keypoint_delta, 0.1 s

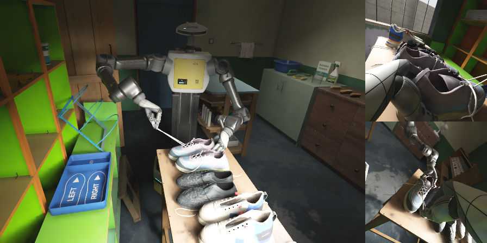R -127 486 952, 4 98 -21, 99 -1 14, 0, tips 20 58 132, 16 67 138, 7 49 68, -11 47 60. L 162 632 971, -78 62 -10, -11 2 99, 66, tips 11 -5 134, 27 -87 136, 8 -88 135, -11 -91 131. Base. Camera 869, 2 43 90, 100 -5 0

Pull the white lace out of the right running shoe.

R485487497492499499492501499t504533479i511447470m500500500r500500500 L501508500503501487500503516t505447488i496530493m498519496r500507500 B500500500
